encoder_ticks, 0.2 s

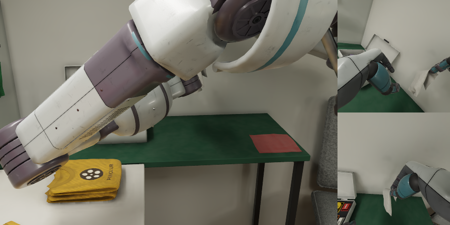R joints 72 41 -51 123 26 -103 98, 707 -147 309, 30 22 -93, 77 -62 10, 0, tips 21 49 154, 25 67 156, 9 54 85. L joints 56 40 -67 128 -14 -69 137, 650 -19 217, 55 -69 -48, -81 -58 -10, 26, tips 22 -26 153, 22 -91 155, 9 -54 93. Torso joints 516. Base. Camera -345 500 519, 84 -41 -35, -44 -90 -1
2869,2520,1463,3448,2339,878,3161,0,21,49,154,25,67,156,9,54,85,2681,2500,1291,3499,1893,1262,3601,26,22,-26,153,22,-91,155,9,-54,93,516,0,0,2048

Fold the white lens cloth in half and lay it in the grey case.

2868,2520,1463,3448,2339,879,3161,0,21,56,152,25,60,154,9,54,85,2681,2500,1291,3499,1894,1262,3601,26,22,-26,153,23,-91,155,9,-54,93,516,0,0,2048
